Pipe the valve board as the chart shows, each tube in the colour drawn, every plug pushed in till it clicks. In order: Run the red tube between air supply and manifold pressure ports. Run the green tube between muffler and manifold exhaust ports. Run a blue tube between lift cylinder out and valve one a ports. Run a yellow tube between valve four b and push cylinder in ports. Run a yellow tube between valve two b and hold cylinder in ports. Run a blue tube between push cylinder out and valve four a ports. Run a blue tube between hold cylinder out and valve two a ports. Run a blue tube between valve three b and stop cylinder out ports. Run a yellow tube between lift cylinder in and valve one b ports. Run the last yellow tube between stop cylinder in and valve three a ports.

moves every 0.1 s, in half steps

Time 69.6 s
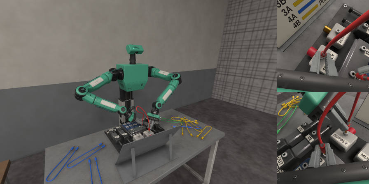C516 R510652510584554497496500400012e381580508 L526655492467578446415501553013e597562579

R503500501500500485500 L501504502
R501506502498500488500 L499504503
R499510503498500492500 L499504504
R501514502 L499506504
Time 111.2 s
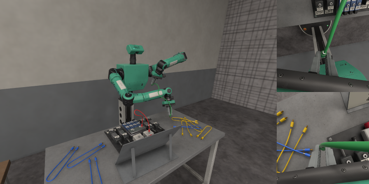C516 R573633514510592461405497468012e479591507 L535575566466591525409474469013e617508618

R472468456497534516500e521438487 L462516485482522503500
R472470458495534516500e520436490 L463514482484522501500
R472470458495534516500e520430492 L462516478485522498500
R472468458497534516500e524426495 L463516474485524498500
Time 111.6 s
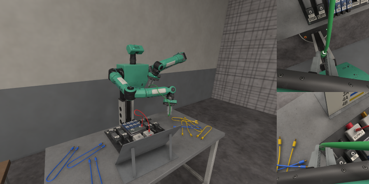C516 R567627504489590459401484493012e483577505 L528578562469593519405471488013e613509611

R470468459497536516500e523432499 L461516470485524498500
R470468459496536514500e521434502 L462516466484522497500
R468468460494534514500e520436504 L463518461484522495500
R463468461494534514500e516442505 L463520455484522495500
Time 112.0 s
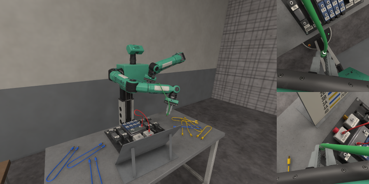C516 R561620495468587462405474519012e487562505 L520582554474596514404473508013e606510601

R459470463493536513500e512446505 L464522453482520497500
R453472462493536511500e505448503 L465526448479518500500
R447474464491536511500e501450502 L468528445477516501500
R444472463490536509500e494450500 L471526442475514501500
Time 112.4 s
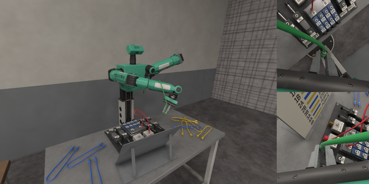C516 R551615487451581468417468545012e487550505 L513588542476597503406476525013e599512592

R441474466490536509500e494458500 L471530442475514501500
R441474466490536509500e494460502 L469534442476514503500
R441474466490536509500e494466502 L468538443476514503500
R441478466491536505500e486478494 L466544444478516503500
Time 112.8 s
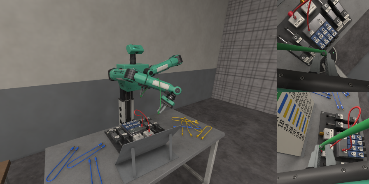C516 R539609479438575477435467568012e485540504 L508594528473596487410480538011e595516586

R437486467490536503500 L465548442477516501500
R431494467488536502500 L466548437477514501500
R444500476492528500500 L475532453483510499500
R472500492496512499500 L488514481
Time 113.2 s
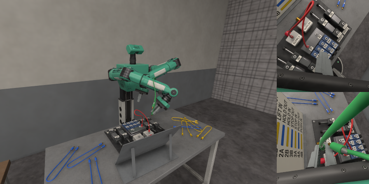C516 R526608472433573488454472584012e477538500 L501604516472593476414486550000e589523579

R495498504
hold
hold
hold
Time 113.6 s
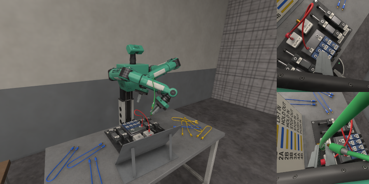C516 R526608472433573488455472585012e476538500 L501604516472593475414487550000e589523578

hold
hold
hold
hold
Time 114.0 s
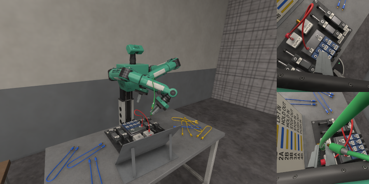C516 R525608471433573488455472585012e476538500 L501604515472593476414487550000e589523578

R499486504
R499476503
R499468503
R499464504e509478508
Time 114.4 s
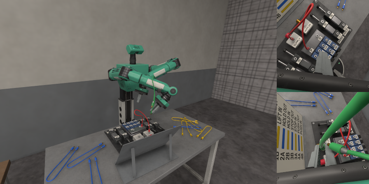C516 R525604472433573488455472585012e476536500 L501604515472593476414487550000e589523578

R499462504e512468513
R501462504e508472512
R501454502e505478509
R499442503
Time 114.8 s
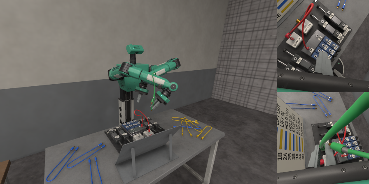C516 R526596472433573488455472585012e476529502 L501604515472593475414487550000e589523578

R499436503
R501432502e507466515
R504432505501502497500e511456522
R511432507503502495500e509460522
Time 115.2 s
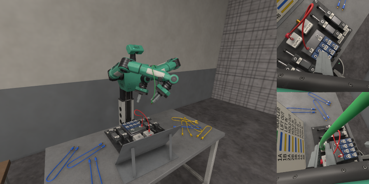C516 R526582472434574489455472585012e475520505 L501604515472593476414487550000e589523578

R518436509503500491500
R524444511505500488500
R529454512506502486500
R534460515507504483500
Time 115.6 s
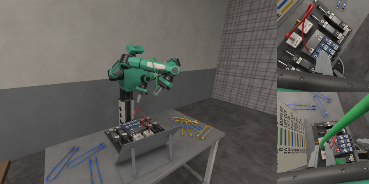C516 R531570473441580492453473584012e476514507 L501604515472593476414487550000e589523578

R536462516508502479500
R541464517509502476500
R548470519511504474500
R557476522514504471500
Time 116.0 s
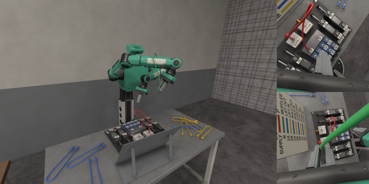C516 R540563476455589499450476583012e477513508 L501604515472593475414487550000e589523578

R562484523515502468500
R564490524515504466500
R564492524514504464500
R564490524514504464500
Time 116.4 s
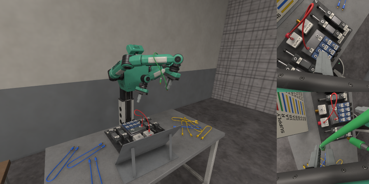C516 R554560480479597510447480582012e479515509 L501604515472593476414487550000e589523578

R565490526514504464500
R567490525514504464500
R566490523515504466500
R566490523515504466500
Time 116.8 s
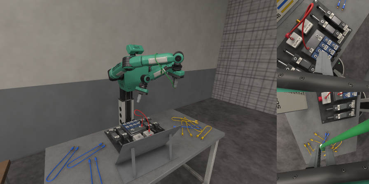C516 R569558485504598521445485582012e481519508 L501604515472593475414487550000e589523578

R567490525514504464500e510518499
R565488526514504464500e509524495
R564486524514504464500e510534493
R564488524516504464500e512538492
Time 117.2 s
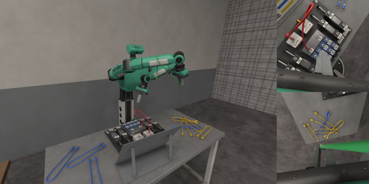C516 R583555489529591530444491582012e481523507 L501604515472593475414487550000e589523578

R566490523516504464500e515536495
R566496523515504466500
R562510525512502471500
R555522523509502476500
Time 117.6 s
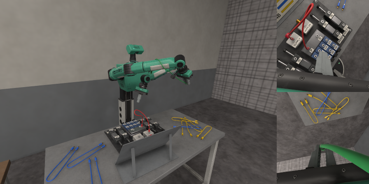C516 R597555494550577538444495583012e484530506 L501604515472593476414487550000e589523578

R548522519508502479500
R541514517507502481500
R536506516507502481500
R534506515507502483500
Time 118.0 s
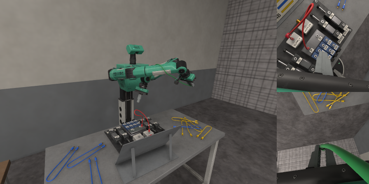C516 R607559496561567542445499583012e486537506 L501604515472593475414487550000e589523578

R529516514505502488500
R523530512
R514528510
R507520508
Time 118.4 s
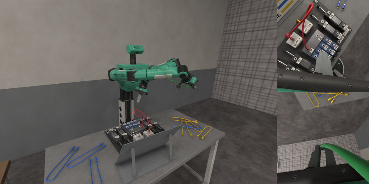C516 R612564498565563542445500584012e489542507 L501604515472593476414487550000e589523578

R502508506
hold
R499498503
R499498503
